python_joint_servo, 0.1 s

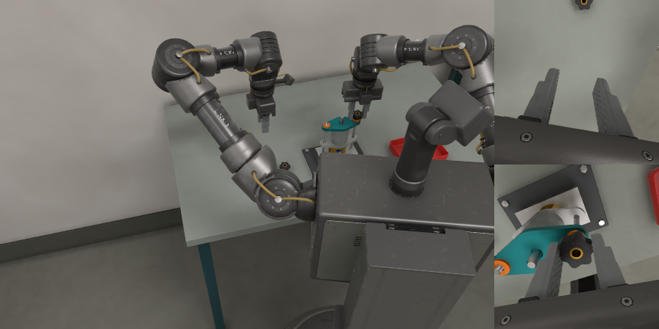R joints 126 -13 -126 79 -51 43 -6, 528 49 197, 0 0 -100, 20 -98 0, 32. L joints 139 47 -124 125 -75 28 92, 422 335 233, 0 0 -100, -94 -35 0, 38. Torso joints 683. Base. Camera -578 223 1172, 66 11 -74, 12 -99 -4
right.servo_j([2.202, -0.230, -2.195, 1.375, -0.896, 0.745, -0.107])
right.gripper.move(0.032)
left.servo_j([2.431, 0.822, -2.172, 2.180, -1.312, 0.491, 1.602])
left.gripper.move(0.038)
torso.move(0.683)
base.move(0.000, 0.000, 0.000)

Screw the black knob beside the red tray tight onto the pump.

right.servo_j([2.206, -0.242, -2.212, 1.361, -0.879, 0.762, -0.637])
right.gripper.move(0.023)
left.servo_j([2.429, 0.823, -2.173, 2.178, -1.312, 0.490, 1.598])
